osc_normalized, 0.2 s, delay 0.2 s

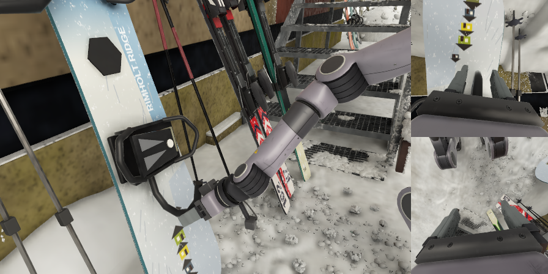R 340 20 775, 0 0 -100, 0 100 0, 94. L 296 760 350, 45 57 -69, -68 72 15, 52. Camera -295 852 842, 88 -20 -42, -24 -97 -4

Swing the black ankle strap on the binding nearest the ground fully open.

[0.000, 0.000, 0.000, 0.000, 0.000, 0.000, -1.00, -0.082, -0.101, 0.148, 0.008, 0.000, 0.011, -1.00]
